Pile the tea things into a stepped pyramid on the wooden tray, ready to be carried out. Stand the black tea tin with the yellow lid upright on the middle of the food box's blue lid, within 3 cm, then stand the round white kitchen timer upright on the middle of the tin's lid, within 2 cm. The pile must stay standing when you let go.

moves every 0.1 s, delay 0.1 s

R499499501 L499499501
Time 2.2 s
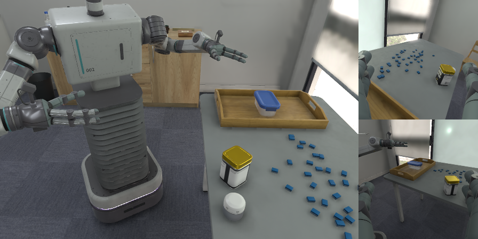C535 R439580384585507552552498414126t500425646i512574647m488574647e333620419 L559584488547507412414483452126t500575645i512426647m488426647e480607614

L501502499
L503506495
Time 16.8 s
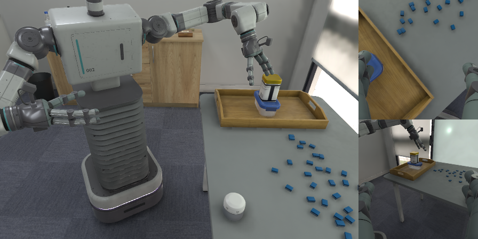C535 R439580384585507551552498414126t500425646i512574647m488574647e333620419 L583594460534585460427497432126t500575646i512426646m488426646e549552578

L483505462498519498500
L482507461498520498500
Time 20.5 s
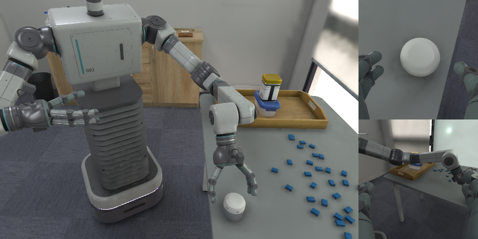C535 R439580384585507552552498414126t500425646i512574647m488574647e333620419 L543645360513581443403500478101t500561646i512442647m488442647e532604488

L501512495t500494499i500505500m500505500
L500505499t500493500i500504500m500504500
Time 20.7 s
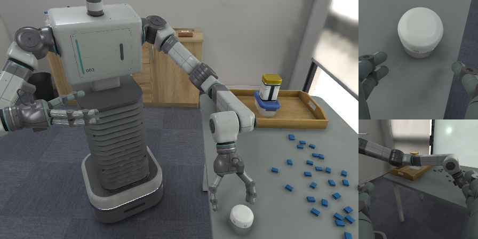C535 R439580384585507552552498414126t500425646i512574647m488574647e333620419 L543650357513581443403500478091t500557646i512449647m488449647e529604486

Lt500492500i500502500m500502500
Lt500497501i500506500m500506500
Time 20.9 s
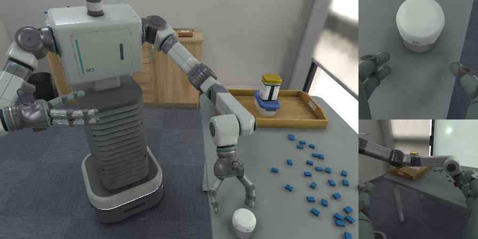C535 R439580384585507552552498414126t500425646i512574647m488574647e333619419 L543652357513581443403500478085t500554645i512452647m488452647e529604485

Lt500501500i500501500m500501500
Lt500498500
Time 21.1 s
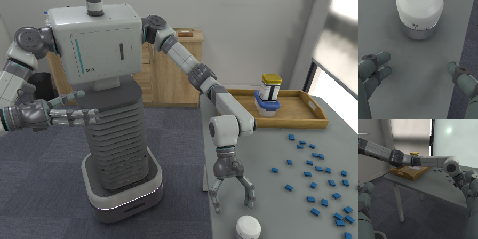C535 R439580384585507552552498414126t500425646i512574647m488574647e333619419 L543652357513581442403500478079t500550646i512454647m488454647e529604485

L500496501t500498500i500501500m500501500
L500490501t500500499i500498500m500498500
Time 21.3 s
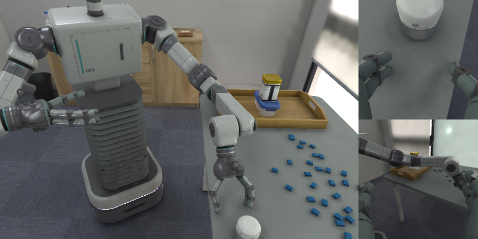C535 R439580384585507552552498414126t500425646i512574647m488574647e333619419 L543652357513581442403500478078t500550646i512454647m488454647e529604485

L500481501t500505500i500493500m500493500
L500470501t500507500i500490500m500490500
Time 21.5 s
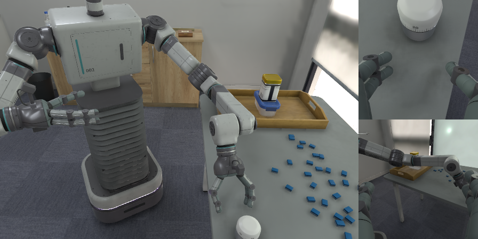C535 R439580384585507552552498414126t500425646i512574647m488574647e333620419 L543650357513581442403500478078t500550646i512454647m488454647e529604485

L500462500499499500500e502490495
L501458495496498499500e501490494
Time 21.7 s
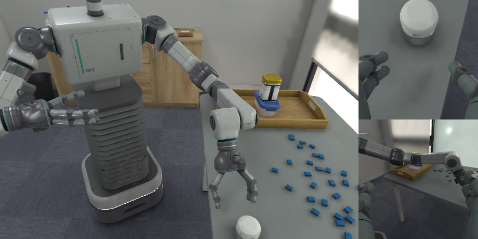C535 R439580384585507552552498414126t500425646i512574647m488574647e333620419 L543643357513581442403500477089t500554646i512448647m488448647e530602485

L503466488493496498500e498491492
L506490479491494497500e490496487
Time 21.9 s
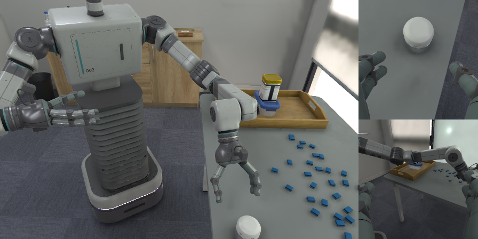C535 R439580384585507552552498414126t500425646i512574647m488574647e333620419 L544635355515578440403500476093t500556646i512445647m488445647e531601485

L508515473490494497500e481500481
L508531473493496497500
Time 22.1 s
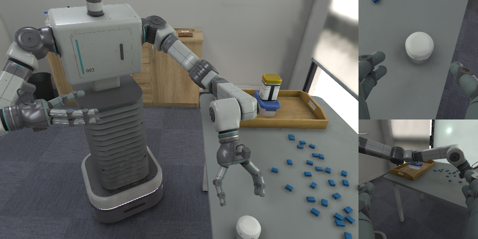C535 R439580384585507552552498414126t500425646i512574647m488574647e333620419 L545635350519574435404500471093t500556646i512445647m488445647e529599483

L508533477496498498500
L506530483
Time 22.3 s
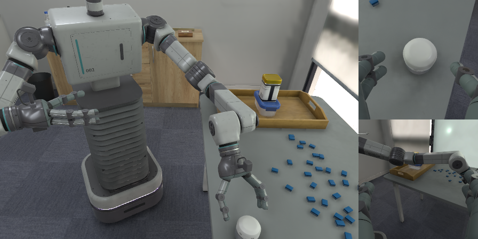C535 R439580384585507551552498414126t500425646i512574647m488574647e333619419 L547641344522571433405500469093t500556646i512445647m488445647e525599479

L505525488
L503516492
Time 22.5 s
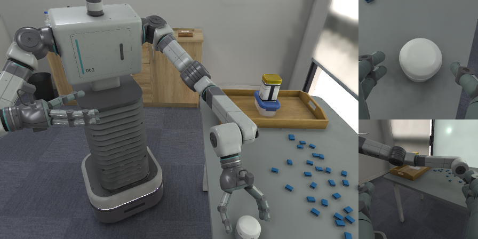C535 R439580384585507552552498414126t500425646i512574647m488574647e333620419 L548648340522570433405500469093t500556646i512445647m488445647e520597474

L501510497
hold
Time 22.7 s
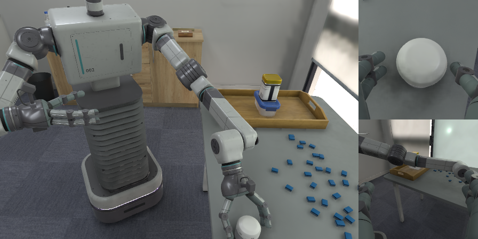C535 R439580384585507552552498414126t500425646i512574647m488574647e333620419 L549651338522570432405500469093t500556646i512445647m488445647e515594469

hold
L499497504
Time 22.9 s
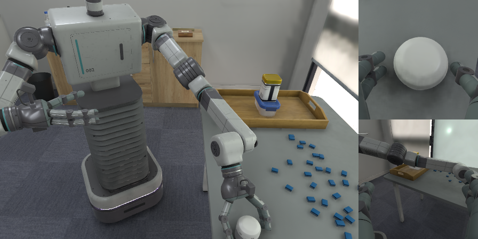C535 R439580384585507552552498414126t500425646i512574647m488574647e333620419 L549652337522570432405500469093t500556646i512445647m488445647e513591467

hold
hold
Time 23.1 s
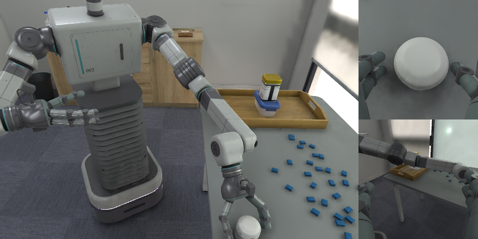C535 R439580384585507552552498414126t500425646i512574647m488574647e333620420 L549652337522570432405500469093t500556646i512445647m488445647e513591467

hold
Lt500498500i500501500m500501500
Lt500492500i500506500m500507500
Lt500488500i500512500m500512500
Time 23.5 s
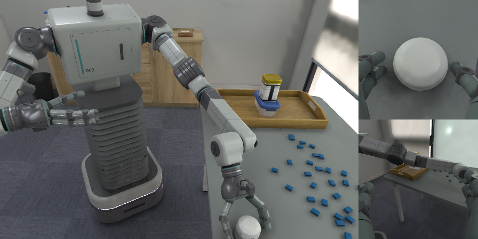C535 R439580384585507552552498414126t500425646i512574647m488574647e333620419 L549652337522570432405500469092t500555646i512445647m488445647e513591467

Li500512500m500512500
Lt500493500i500512500m500512500
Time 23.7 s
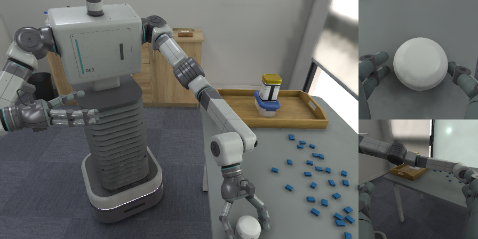C535 R439580384585507552552498414126t500425646i512574647m488574647e333620419 L549652337522570432405500469078t500547646i512452647m488453647e513591467

Li500512500m500512500
Lt500496500i500512500m500512500
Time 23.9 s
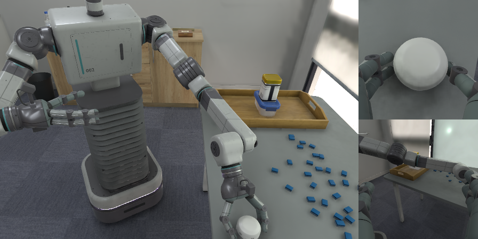C535 R439580384585507552552498414126t500425646i512574647m488574647e333620419 L549652337522570432405500469068t500544646i512459647m488459647e513591467

Lt500495500i500511500m500511500
Lt500491500i500505500m500501500
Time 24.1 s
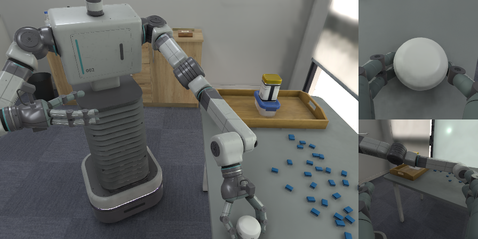C535 R439580384585507552552498414126t500425646i512574647m488574647e333620419 L549652337522570432405500469059t500542646i512466647m488466647e513591467

Lt500499500i500501500m500501500
Lt500488498i500507498m500509498
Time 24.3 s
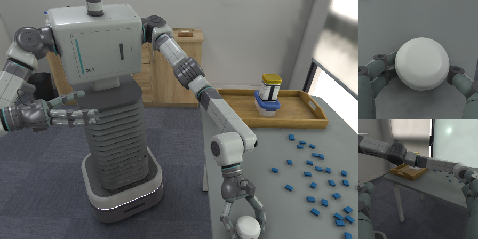C535 R439580384585507552552498414126t500425646i512574647m488574647e333620419 L549652337522570432405500469057t500541646i512468647m488466647e513591467

Lt500479495i500517496m500519496
Lt500473493i500521494m500523494
hold
Lt500473493i500522494m500524494
